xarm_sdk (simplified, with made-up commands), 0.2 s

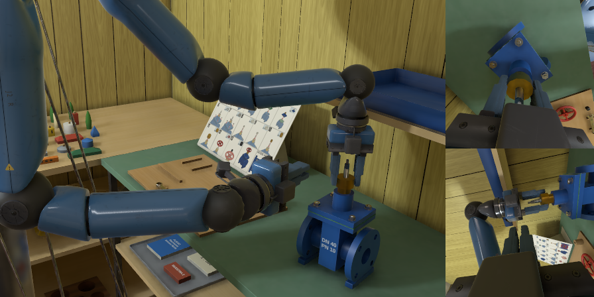R 521 -16 1091, 68 73 0, 0 0 -100, 7. L 646 118 1015, 0 0 -100, -100 5 0, 41. Base. Camera 373 -939 1497, 0 93 -37, 100 1 2
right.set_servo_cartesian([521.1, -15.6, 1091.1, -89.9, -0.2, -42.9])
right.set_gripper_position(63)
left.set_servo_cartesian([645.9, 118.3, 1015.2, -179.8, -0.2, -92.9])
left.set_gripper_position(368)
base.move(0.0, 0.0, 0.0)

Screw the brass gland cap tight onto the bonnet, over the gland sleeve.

right.set_servo_cartesian([520.7, -15.7, 1091.1, -89.9, -0.2, -42.9])
right.set_gripper_position(77)
left.set_servo_cartesian([644.6, 117.5, 1015.0, -179.9, -0.2, -95.5])
left.set_gripper_position(298)
